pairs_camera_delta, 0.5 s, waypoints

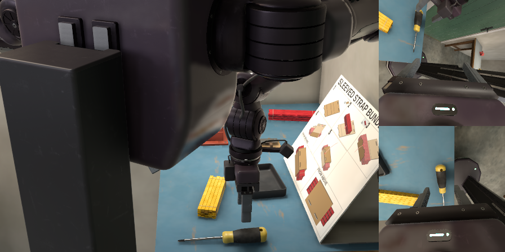R 122 182 1119, 2 92 40, 2 40 -92, 62. L -79 72 1084, 51 80 -31, 2 -38 -93, 110. Base. Camera 707, -2 -92 -40

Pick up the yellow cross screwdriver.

R: position x=+1 y=+69 z=+30 rotation rx=+0.4 ry=+0.1 rz=-0.2 | L: position x=+1 y=+0 z=+0 | base forward=+0 left=+0 turn_left=+0.0
